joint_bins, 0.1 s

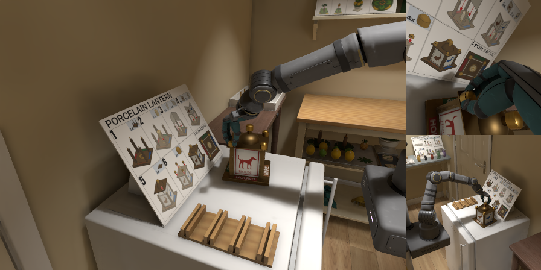R joints -54 31 -50 97 -7 37 56, 560 57 131, 1 0 -100, 80 -59 1, 13, tips 11 27 104, 18 52 105, 4 53 105. Torso joints 542. Base. Camera 343 727 459, 39 -83 -40, -91 -41 -3

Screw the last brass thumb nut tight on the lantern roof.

128 129 128 128 128 128 129 0 128 128 128 128 128 128 128 128 128 128 128 128 128
